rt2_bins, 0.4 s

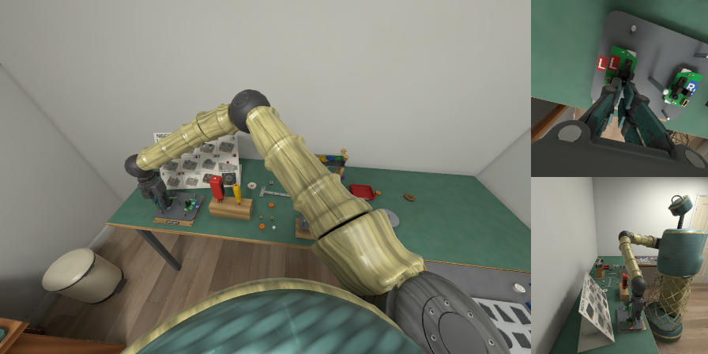R 779 187 68, -1 0 -100, -52 -85 1, 8. Base. Head -24 44. Camera 125 -34 727, 66 -30 -69, -41 -91 0

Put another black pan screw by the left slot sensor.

0 128 128 128 128 128 128 214 128 128 128 128 128
